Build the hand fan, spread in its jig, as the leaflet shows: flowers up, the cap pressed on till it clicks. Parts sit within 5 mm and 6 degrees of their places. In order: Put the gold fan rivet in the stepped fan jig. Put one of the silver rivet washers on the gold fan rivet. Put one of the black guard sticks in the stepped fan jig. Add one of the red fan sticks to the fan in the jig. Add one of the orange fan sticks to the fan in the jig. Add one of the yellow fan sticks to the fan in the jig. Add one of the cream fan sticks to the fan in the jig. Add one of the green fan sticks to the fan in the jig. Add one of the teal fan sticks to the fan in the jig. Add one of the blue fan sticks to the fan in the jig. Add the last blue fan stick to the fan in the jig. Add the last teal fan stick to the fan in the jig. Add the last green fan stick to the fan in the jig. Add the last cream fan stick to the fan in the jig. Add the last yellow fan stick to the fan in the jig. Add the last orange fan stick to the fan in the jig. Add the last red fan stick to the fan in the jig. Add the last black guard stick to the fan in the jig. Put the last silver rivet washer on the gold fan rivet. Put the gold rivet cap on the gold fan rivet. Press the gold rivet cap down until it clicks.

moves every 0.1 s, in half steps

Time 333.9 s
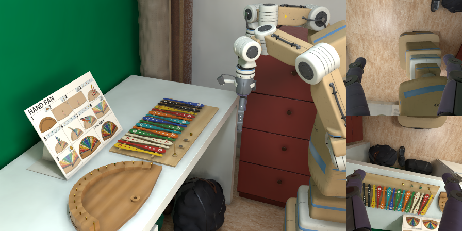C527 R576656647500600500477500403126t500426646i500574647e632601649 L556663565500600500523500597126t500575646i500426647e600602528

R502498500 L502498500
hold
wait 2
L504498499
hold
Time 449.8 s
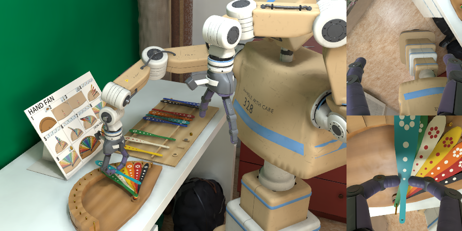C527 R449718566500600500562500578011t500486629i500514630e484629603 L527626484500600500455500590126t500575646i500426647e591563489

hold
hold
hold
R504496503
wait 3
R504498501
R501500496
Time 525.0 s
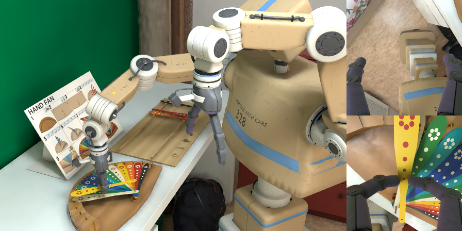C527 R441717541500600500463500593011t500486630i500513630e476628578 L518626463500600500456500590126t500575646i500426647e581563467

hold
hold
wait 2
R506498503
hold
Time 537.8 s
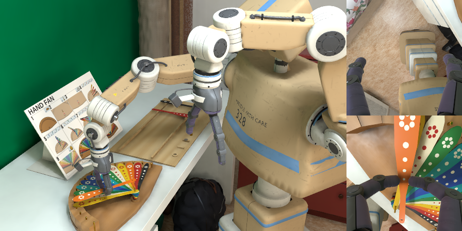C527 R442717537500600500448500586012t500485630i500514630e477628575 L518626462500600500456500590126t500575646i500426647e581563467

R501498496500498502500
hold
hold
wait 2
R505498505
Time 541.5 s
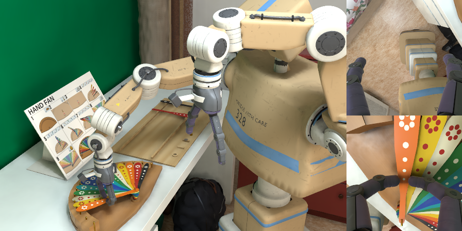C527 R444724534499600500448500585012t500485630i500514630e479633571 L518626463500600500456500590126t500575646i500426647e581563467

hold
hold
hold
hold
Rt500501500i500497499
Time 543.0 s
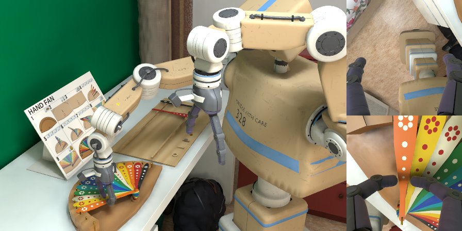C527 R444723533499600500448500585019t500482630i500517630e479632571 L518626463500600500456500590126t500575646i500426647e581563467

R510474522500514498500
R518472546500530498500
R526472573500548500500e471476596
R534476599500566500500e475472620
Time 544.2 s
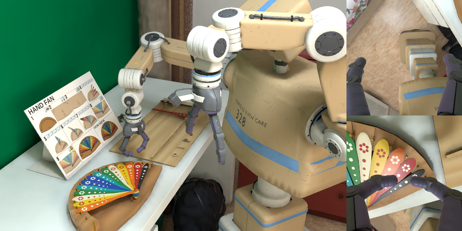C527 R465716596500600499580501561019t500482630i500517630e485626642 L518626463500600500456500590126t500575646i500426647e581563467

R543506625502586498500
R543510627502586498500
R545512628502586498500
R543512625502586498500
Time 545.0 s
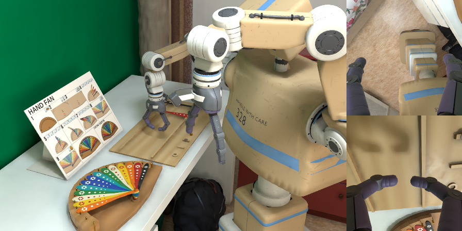C527 R483721651501600499580499440019t500482630i500517630e527632672 L518626463500600500455500590126t500575646i500426647e581562467

R541498627502586500500e561458513
R541496627504586501500
R541496625504584501500
R542500621502582500500
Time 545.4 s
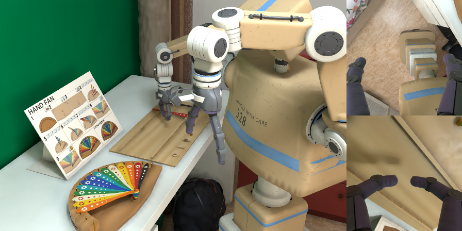C527 R492721679501600500528499404019t500482630i500517630e538626674 L518626463500600500456500590126t500575646i500426647e580563467

R541506615502578500500
R536508606502572500500
R531508591502562500500e484522499
R523508567504546501500
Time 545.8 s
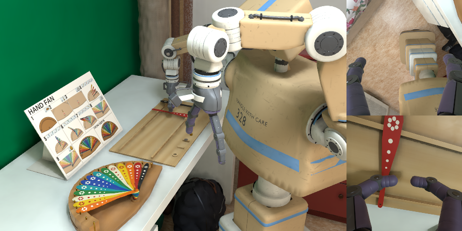C527 R499723701501600499475499403019t500482630i500517630e538628674 L518626463500600500456500590126t500575646i500426647e580563467

R516506545502532500500
R510502522502516500500
R505498507502506500500
R502496500
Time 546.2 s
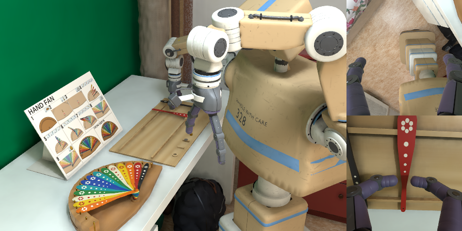C527 R502725708500600500460500408019t500482630i500517630e536630674 L518626463500600500456500590126t500575646i500426647e580563467

hold
hold
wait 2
R501498494
hold
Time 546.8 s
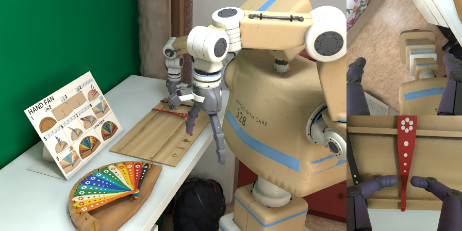C527 R501725708501600500460500408019t500482630i500517630e536630674 L518626463500600500456500590126t500575646i500426647e580563467

hold
R502496498
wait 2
R502502498
R502508500
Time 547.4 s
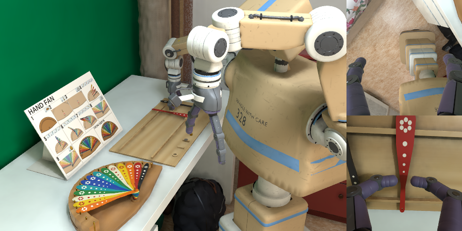C527 R501726708500600500460500408019t500482630i500517630e536630674 L518626463500600500456500590126t500575646i500426647e580563467

R500516500
R500522498
R502522498
R502518498
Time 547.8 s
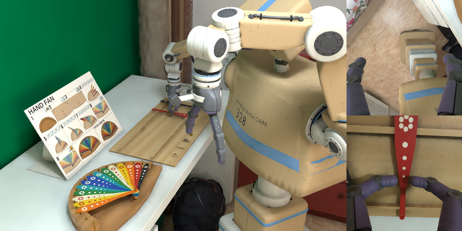C527 R501731708501600500460500408019t500482630i500517630e534632674 L518626463500600500456500590126t500575646i500426647e580563467

R502514498
R502510498
hold
hold
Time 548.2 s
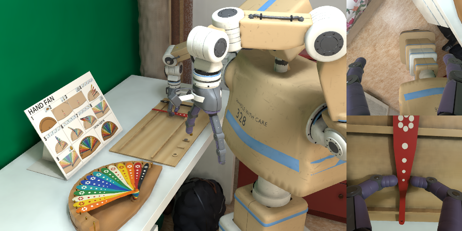C527 R501733708501600500460500408019t500482630i500517630e533634673 L518626463500600500456500590126t500575646i500426647e580563467

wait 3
Rt500505500i500495500
hold
Rt500505500
Rt500500499i500499499
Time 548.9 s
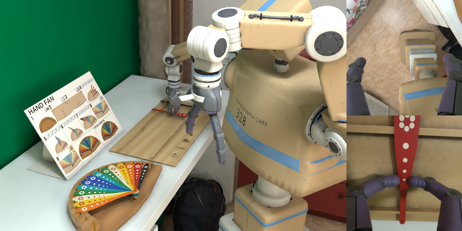C527 R501733708500600500460500408013t500485631i500515631e533634673 L518626463500600500456500590126t500575646i500426647e580563467

R502498498t500501498i500496497
Rt500502498i500495497
hold
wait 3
R502494498
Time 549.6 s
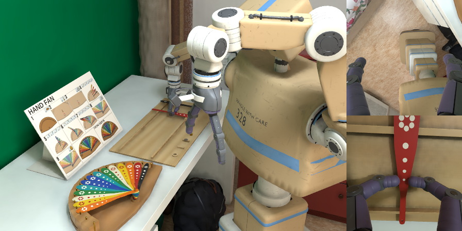C527 R501733708501600500460500408012t500485629i500514630e533634673 L518626463500600500456500590126t500575646i500426647e580563467

R502490498
R501482492500496500500
R496472477500486500500
R489464458500472500500
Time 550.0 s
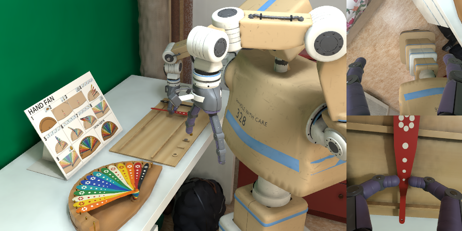C527 R500729705500600500467501406012t500485630i500514630e535632674 L518626463500600500456500590126t500575646i500426647e580563467

R481458432500452500500
R472460406498436500500
R465470388498422500500e506486501
R463482376498414500500e486498498
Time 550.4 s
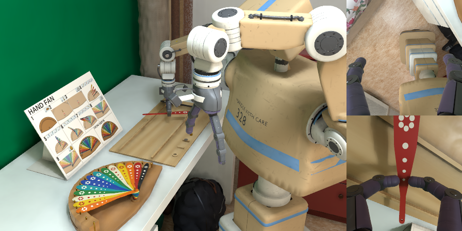C527 R493722685500600501516501401012t500485630i500514630e539626674 L518626463500600500456500590126t500575646i500426647e580563467

R459490371498410500500
R462496368498408500500
R462496370498410500500
R460494369496410499500
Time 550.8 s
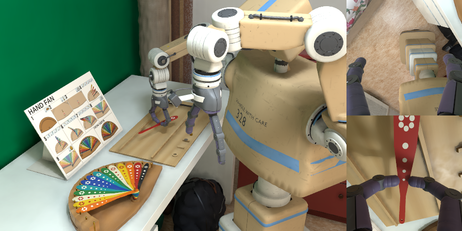C527 R484722657500600501574501433012t500485630i500514630e531627673 L518626463500600500456500590126t500575646i500426647e580563467

R460490369498410500500
R461486372498410500500
R462482370498410500500
R462480370498410500500
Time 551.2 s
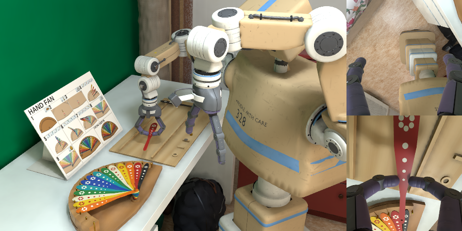C527 R475719629500600500600500494012t500485630i500514630e512631666 L518626463500600500456500590126t500575646i500426647e581563467

R461480373500412500500
R461482373500412500500e397512417
R461486372498412500500e403496406
R461488372498410500500e411478395
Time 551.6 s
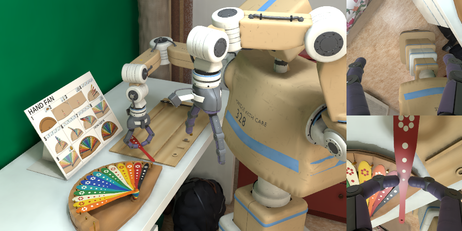C527 R466716602501600500582500557012t500485630i500513630e490633649 L518626463500600500456500590126t500575646i500426647e581563467

R463494374500412500500e423462385
R461494372500412502500e435450373
R461494373500410502500e450460366
R461496375498410502500e466476368
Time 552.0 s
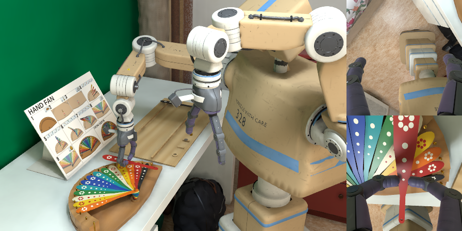C527 R457716574501600501529499596012t500485630i500513629e476625622 L518626463500600500456500590126t500575646i500426647e581563467

R461498373498412502500
R463498376498414502500
R466500380498416500500
R467502387498420502500
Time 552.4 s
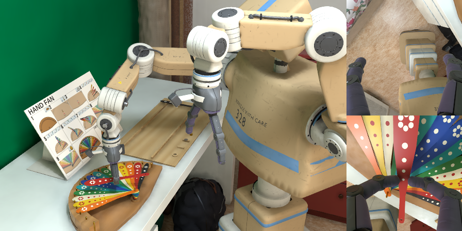C527 R449716549501600501467500594012t500485630i500513629e473623594 L518626463500600500456500590126t500575646i500426647e581563467

R473504400498430502500t500503498i500497499
R479502423498446502500
R487500449498464502500
R493500470500478502500
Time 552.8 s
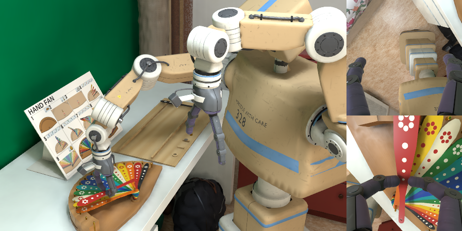C527 R444717534501600500436500577009t500486628i500512629e479625572 L518626462500600500456500590126t500575646i500426647e581563467

R500500490500490502500
R502500498t500502500i500496499
Rt500500502i500500502
Rt500503502i500497502
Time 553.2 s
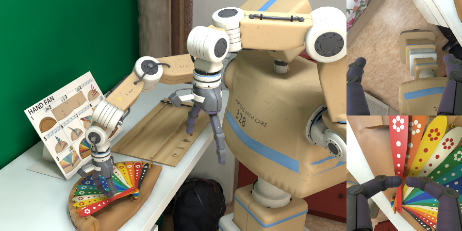C527 R444717533500600500434500575005t500488629i500510629e480626570 L518626463500600500456500590126t500575646i500426647e581563467

Rt500503502i500497502
Rt500504501i500496501
R504496501502500502500t500492500i500509500
R507496497507500507500
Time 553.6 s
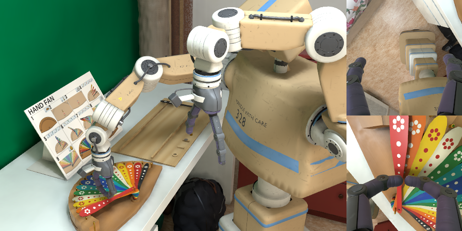C527 R444717533499600501434499575007t500487630i500511631e480626570 L518626463500600500456500590126t500575646i500426647e581563467

R511496494514500515500
R516496493519500520500
R518496489524498524500
R518496489526498525500
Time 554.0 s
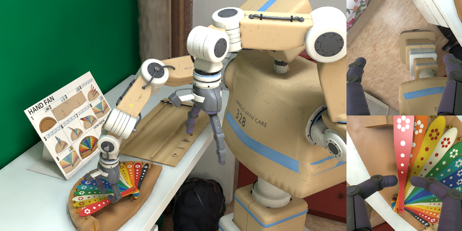C527 R446717531484597516435478572018t500482630i500517631e484625562 L518626463500600500456500590126t500575646i500426647e581563467

R516498491523498522500
R511498494515500517500
R506498499510500510500
R506498501505500505500
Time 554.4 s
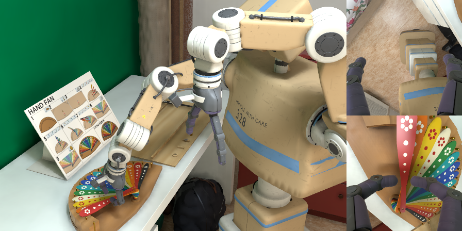C527 R447717529475593526437464569019t500482630i500517631e491628553 L518626462500600500456500590126t500575646i500426647e581563467

hold
hold
R501496504
hold
hold
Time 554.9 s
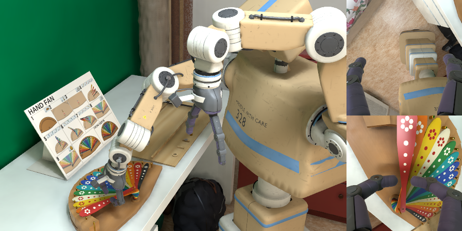C527 R447717529474593526438463569019t500482630i500517631e491628553 L518626462500600500456500590126t500575646i500426647e581563467

R503496507
R505496509
hold
hold
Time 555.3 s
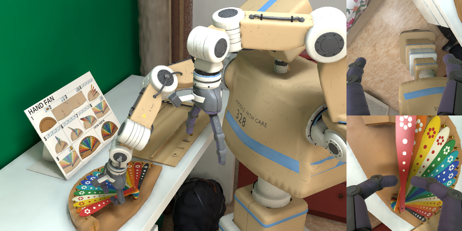C527 R448717530474593526438463569019t500482630i500517631e490627554 L518626462500600500456500590126t500575646i500426647e581563467

hold
R499504504498500500500
R497512506496500497500
R495516507
R494518509496500499500
